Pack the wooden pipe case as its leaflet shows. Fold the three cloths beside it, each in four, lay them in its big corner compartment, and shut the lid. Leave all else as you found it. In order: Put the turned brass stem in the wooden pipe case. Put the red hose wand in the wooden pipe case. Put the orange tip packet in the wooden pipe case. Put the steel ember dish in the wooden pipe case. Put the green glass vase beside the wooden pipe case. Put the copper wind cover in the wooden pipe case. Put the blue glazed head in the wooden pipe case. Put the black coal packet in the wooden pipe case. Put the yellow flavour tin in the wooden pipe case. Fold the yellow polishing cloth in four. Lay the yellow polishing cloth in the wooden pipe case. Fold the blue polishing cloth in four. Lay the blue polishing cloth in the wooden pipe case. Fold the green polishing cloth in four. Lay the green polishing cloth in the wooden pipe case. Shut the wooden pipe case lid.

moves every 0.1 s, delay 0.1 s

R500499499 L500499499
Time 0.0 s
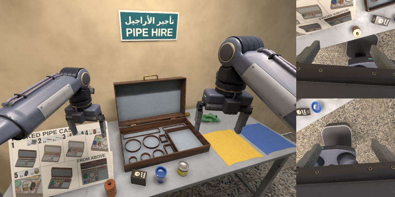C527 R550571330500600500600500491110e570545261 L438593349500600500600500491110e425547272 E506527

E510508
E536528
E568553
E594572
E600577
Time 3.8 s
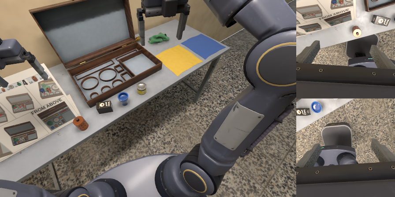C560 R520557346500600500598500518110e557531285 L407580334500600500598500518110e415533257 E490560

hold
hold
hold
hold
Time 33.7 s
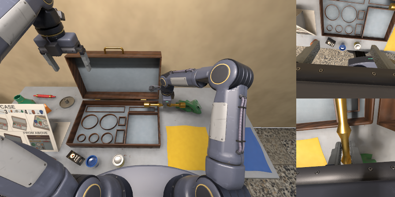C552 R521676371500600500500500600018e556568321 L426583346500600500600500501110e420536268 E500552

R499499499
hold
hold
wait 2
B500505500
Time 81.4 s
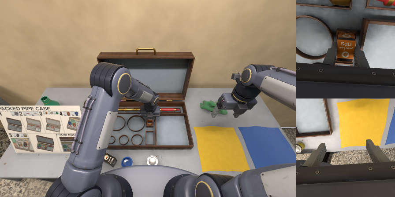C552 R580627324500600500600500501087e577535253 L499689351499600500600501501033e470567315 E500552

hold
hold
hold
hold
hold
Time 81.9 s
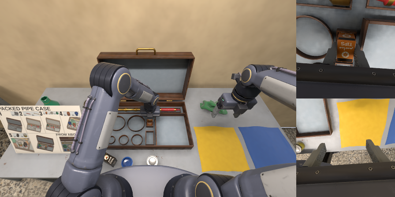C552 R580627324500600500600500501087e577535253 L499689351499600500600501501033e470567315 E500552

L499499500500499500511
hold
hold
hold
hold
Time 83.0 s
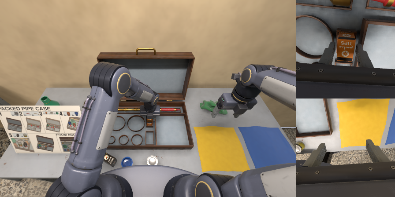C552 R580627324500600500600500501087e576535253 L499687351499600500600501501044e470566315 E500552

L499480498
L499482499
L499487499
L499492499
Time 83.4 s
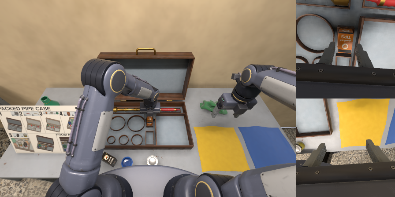C552 R580627324500600500600500501087e577535253 L499679351500600500600500501044e467561311 E500552

hold
hold
hold
L496493501
L491485503
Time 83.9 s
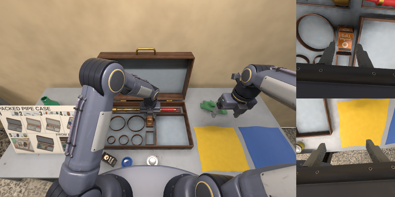C552 R580627324500600500600500501087e577535253 L499678351500600500600500501044e467560311 E500552

L483478505
L475475507
L464478509
L456484510
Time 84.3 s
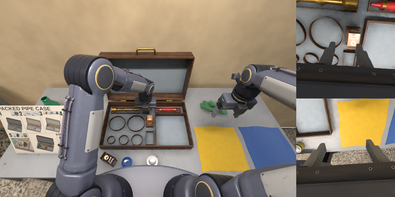C552 R580627324500600500600500501087e576535253 L489669355500600500600500500044e458555308 E500552

L450490510
L450493509
L450495509501500500500
L450495509
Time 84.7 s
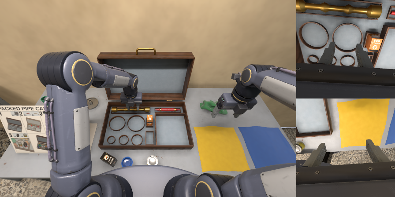C552 R580627324500600500600500501087e577535253 L472666358500600500600500501044e449553307 E500552

L450495509
L449496509
L450496509
L451496508
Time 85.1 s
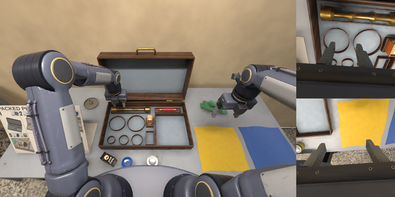C552 R580627324500600500600500501087e577535253 L448664362501600501600499500044e435552306 E500552

L451495508
L450495509
L450495509
L452496509
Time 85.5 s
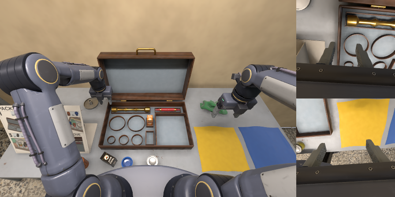C552 R580627324500600500600500501087e577535253 L431663366501600500600499501044e427554305 E500552

L452497510
L452499511
L453504515
L456511519
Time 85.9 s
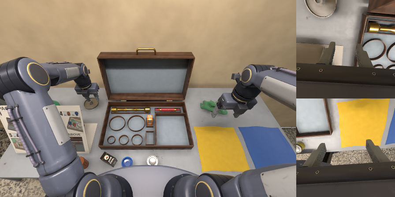C552 R580627324500600500600500501087e577535253 L411662370501600500600499501044e419557305 E500552

L464519524
L471525527
L480528526
L486527524
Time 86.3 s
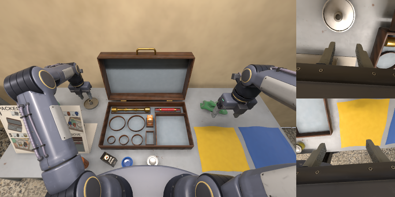C552 R580627324500600500600500501087e577535253 L396672381501600500600499501044e412575315 E500552

L490522520
L492518516500500500503
L494513512
L496509508
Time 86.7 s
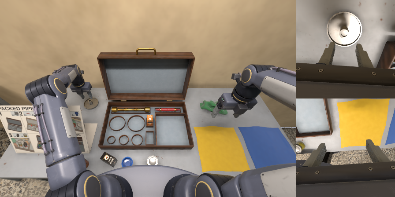C552 R580627323500600500600500501087e577535252 L392680388501600500600499500045e412585320 E500552

L498504504
hold
hold
hold
hold
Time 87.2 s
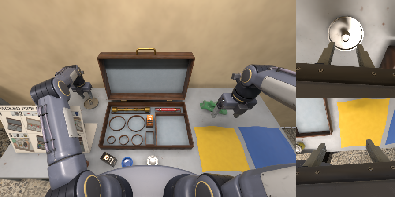C552 R580627323500600500600500501087e577535252 L391681390501600500600499501047e412590322 E500552

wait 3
L501499499
hold
hold
L501499499
hold
L501500499500500500497
L500505500500500501497
L500512500
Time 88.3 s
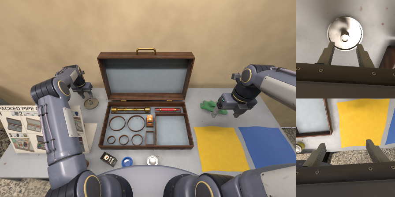C552 R580627323500600500600500501087e577535252 L392682390501600500600499501047e412590322 E500552

L500520500
L499525500
L500525500
L500520500
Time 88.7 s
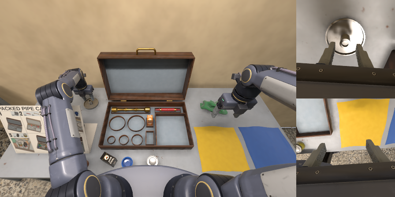C552 R580627323500600500600500501087e577535252 L392690391500600500600500500044e412597324 E500552

L500514500
L500510500
L500505500501500500497
hold
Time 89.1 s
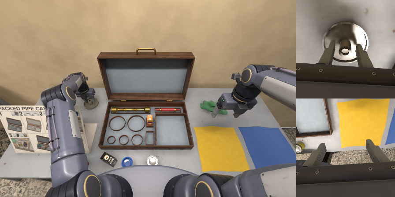C552 R580627323500600500600500501087e577535252 L392696391500600500600500501044e412600325 E500552

hold
hold
hold
hold
L501499498500500500494
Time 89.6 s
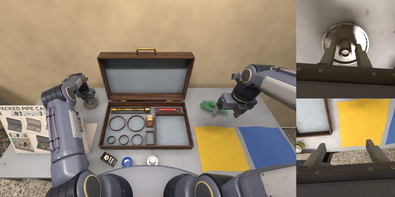C552 R580627323500600500600500501087e577535252 L391697391500600501600500501041e412601325 E500552

hold
L500499499500500500494
hold
L500500499500500500494
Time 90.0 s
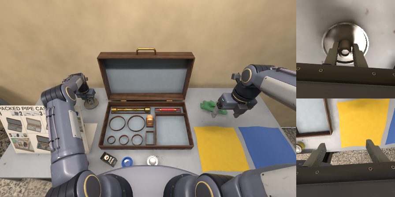C552 R580627323500600500600500501087e577535252 L392697391500600500600500501029e412600325 E500552

hold
L501499499500500500494
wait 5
L500491498
L501482496
